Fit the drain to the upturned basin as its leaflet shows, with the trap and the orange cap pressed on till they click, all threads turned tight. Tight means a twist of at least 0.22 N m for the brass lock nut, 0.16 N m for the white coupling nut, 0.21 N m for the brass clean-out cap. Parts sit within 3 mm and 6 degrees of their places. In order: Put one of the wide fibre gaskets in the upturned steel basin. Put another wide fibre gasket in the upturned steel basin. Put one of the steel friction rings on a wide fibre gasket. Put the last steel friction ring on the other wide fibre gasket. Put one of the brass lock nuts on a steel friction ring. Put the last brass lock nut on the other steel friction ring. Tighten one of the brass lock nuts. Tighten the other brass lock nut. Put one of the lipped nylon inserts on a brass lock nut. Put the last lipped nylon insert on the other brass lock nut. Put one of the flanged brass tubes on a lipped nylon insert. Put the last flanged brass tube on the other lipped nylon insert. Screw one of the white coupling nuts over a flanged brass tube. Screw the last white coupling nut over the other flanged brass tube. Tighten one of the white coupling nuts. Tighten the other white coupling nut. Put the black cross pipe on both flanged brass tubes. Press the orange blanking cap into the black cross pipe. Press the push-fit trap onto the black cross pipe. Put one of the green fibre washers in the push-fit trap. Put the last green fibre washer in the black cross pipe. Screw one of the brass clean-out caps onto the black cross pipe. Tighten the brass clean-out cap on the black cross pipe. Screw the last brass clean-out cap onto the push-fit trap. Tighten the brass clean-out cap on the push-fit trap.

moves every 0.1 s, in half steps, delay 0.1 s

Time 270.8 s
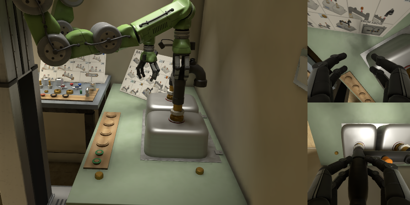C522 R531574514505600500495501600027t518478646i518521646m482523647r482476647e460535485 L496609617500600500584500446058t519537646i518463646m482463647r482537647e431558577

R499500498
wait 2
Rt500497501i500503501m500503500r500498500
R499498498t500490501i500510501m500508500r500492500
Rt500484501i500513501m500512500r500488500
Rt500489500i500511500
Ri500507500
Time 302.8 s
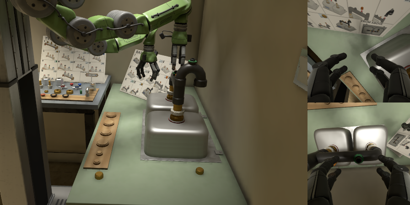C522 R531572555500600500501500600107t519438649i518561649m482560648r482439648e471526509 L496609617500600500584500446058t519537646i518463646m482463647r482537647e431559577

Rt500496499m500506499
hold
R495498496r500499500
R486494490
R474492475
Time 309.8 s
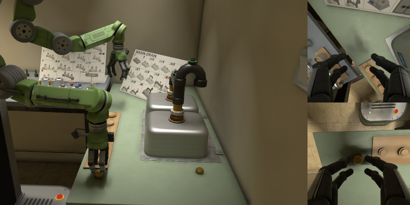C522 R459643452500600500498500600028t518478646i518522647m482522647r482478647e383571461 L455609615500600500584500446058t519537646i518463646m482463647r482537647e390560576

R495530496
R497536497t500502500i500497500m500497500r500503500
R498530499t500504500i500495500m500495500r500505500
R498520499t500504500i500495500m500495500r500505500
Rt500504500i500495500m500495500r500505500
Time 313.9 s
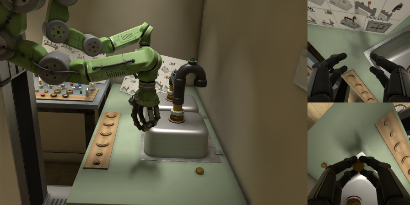C522 R501614477500600500418500557003t519490646i518509646m482509646r482490646e425559467 L493609617500600500584500446058t519537646i518463646m482463647r482537647e428561577

B531501500
B522500500
B511500500
hold
hold
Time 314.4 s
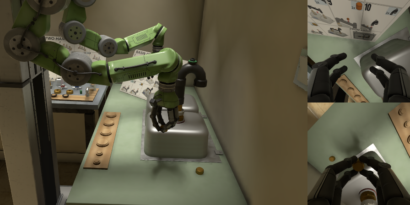C522 R516614478499600500418500557003t519490646i518509646m482509646r482490646e439559467 L509610617500600500584500446058t519537646i518463646m482463647r482537647e443561577

hold
hold
hold
hold
hold
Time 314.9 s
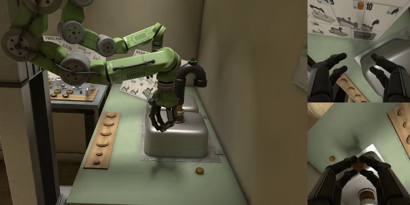C522 R515614478500600500418500557003t519490646i518509646m482509646r482490646e440559467 L508609617500600500584500446058t519537646i518463646m482463647r482537647e443561578

hold
R496494499500496500500
R496484501500478500500
R493468508500456500500
R484446531500434500500e494482505
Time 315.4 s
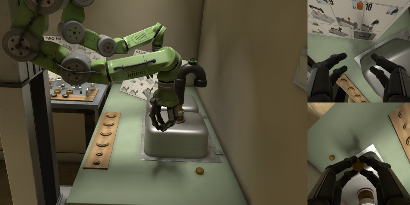C522 R515613478500600500414500551003t519490646i518509646m482509646r482490646e440558467 L508609617500600500584500446058t519537646i518463646m482463647r482537647e443561578

R475428555500416500500e495488509
R466424577500408500500t500504498i500492496m500492496r500509496e499488516
R465426594500406500500t500505498i500491496m500491496r500511496e506484521
R469432601502408501500r500511495e518480529
R478434608501408502500t499505498i500491496m500491496e527470535 Le502502501
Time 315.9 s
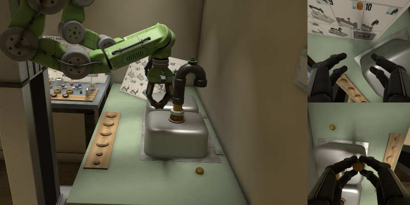C522 R509595494501600499403501477002t519490646i518508646m482509645r482490646e439554470 L508609617500600500584500446058t519537646i518463646m482463647r482537647e443560578

R492436610499406502500
R504438612500406500500e548452554
R519440610502408501500
R533440606502408501500
R546444604502406501500
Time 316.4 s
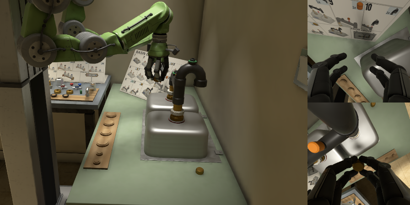C522 R509578525500600499456499410002t519490646i518508646m482509645r482490646e449542484 L508609617500600500584500446058t519537646i518463646m482463647r482537647e443561578

R555454600502406499500
R555474586502406499500
R549496565504410499500 L499498498
R533514537504426499500
R514522515503444497500
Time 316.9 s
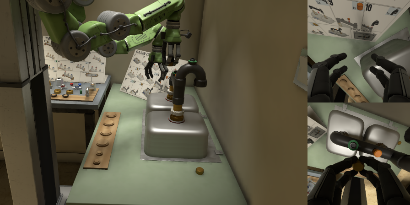C522 R523570549499600499541499409002t519490646i518508646m482509645r482490646e466526502 L508609617500600500584500446058t519537646i518463646m482463647r482537647e443561578

R502516501503468497500
R499504498t500504498i500493497m500493497r500509496
Rt500503499i500495498m500495498r500507497
hold
hold
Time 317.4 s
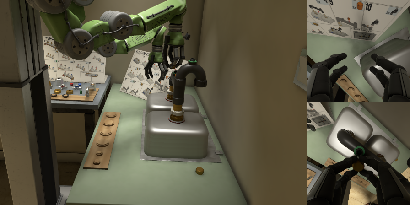C522 R525573552500600500563500423002t519490645i518509646m482509646r482490646e467527503 L508609617500600500584500446058t519537646i518463646m482463647r482537647e443561578

Rm500494498
hold
R497498495
hold
hold
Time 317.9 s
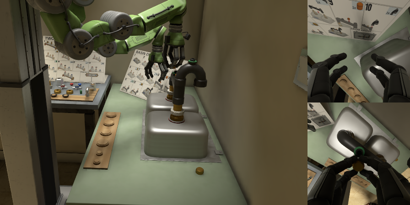C522 R525573552500600500563500423002t519490646i518509646m482509646r482490646e467527503 L508609617500600500584500446058t519537646i518463646m482463647r482537647e443561578

hold
R504500501 Le505510504
R511502505
R517506512
R523508515
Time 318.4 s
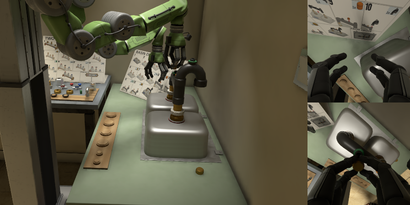C522 R527574553500600500563500423002t519490646i518509646m482509646r482490646e468527504 L508609617500600500584500446058t519537646i518463646m482463647r482537647e443562578

R518514510
R508514502t499504498i500492497m500492497r500510496
R501510498t499503498i500493497m500494497r500508496
R499508498t499503499i500494498r500508497
hold
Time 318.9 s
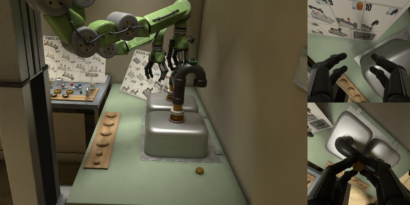C522 R531578555500600500563500422002t519490645i518509646m482509646r482490646e472527506 L508609617500600500584500446058t519537646i518463646m482463647r482537647e443562578

hold
hold
R497498497500546500500
R497498497500592500500
R497500497500608500500t500505498i500493497m500493497r500509496
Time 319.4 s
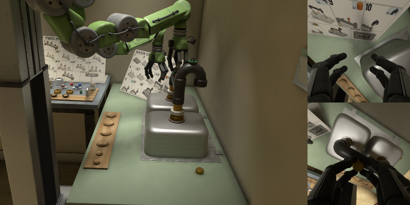C522 R531578555500600500543500410003t519490646i518508646m482509645r482490646e472529506 L508609617500600500584500446058t519537646i518463646m482463647r482537647e443562578

R497500497500610500500i500491496m500491497r500511496
R497498497500610500500t500506497i500490495m500490496r500512495
R499498498500610500500t499507497i500489495m500489496
R499498498500610500500i500490495
R497498497500610500500
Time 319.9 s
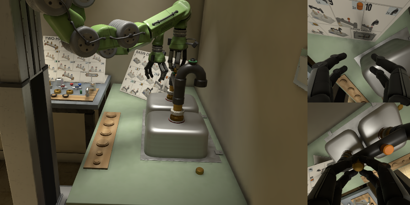C522 R531578555500600500444500417001t519491646i518508646m482508645r482490646e473534507 L508609617500600500584500446058t519537646i518463646m482463647r482537647e443562578

R497498497500608500500
R497498497500608500500
R497498497500610500500e501504502 Le502502501
R499500498500610500500
R499498498500610500500
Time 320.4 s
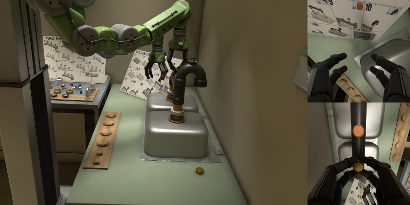C522 R531578555500600500400500506001t519491646i518508645m482508646r482490646e474538508 L508609617500600500584500446058t519537646i518463646m482463647r482537647e443562578

R497498497500610500500
R497500497500610500500
R499498498500608500500
R497498497500608500500
R497498497500610500500
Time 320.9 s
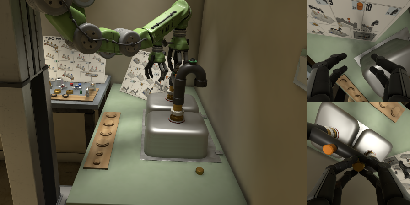C522 R531578555500600500454500589001t519491646i518508645m482508646r482491646e475542509 L508609617500600500584500446058t519537646i518463646m482463647r482537647e443562578

R499498498500610500500
R499498496500608500500
R497498495502610501500
R497498497502610501500
R497498497500610500500
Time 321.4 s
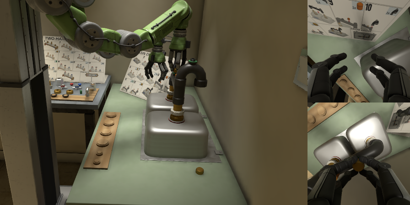C522 R531578555500600500553500585001t519491645i518508645m482508646r482491646e475544509 L508609617500600500584500446058t519537646i518463646m482463647r482537647e443562578

R497498497500610500500
R497498497500610500500
R497498495500602500500
R497498497502564501500
hold
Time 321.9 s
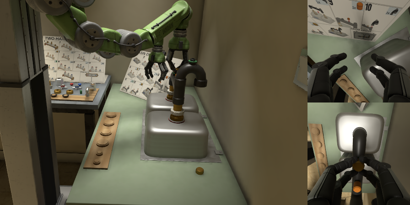C522 R531579555500600499600500504001t519491646i518508645m482508646r482491646e475544509 L508609617500600500584500446058t519537646i518463646m482463647r482537647e443562578

R497498497t500504498i500492497m500492496r500510496
Rt500503498i500494497m500494497r500508496
hold
Rt499500500i500498499m500499499r500503498
R497496497t499493501i500507500m500507500r500494500
Rt499488501i500513501m500513501r500489501
Rt499488501i500513501m500513501r500488501
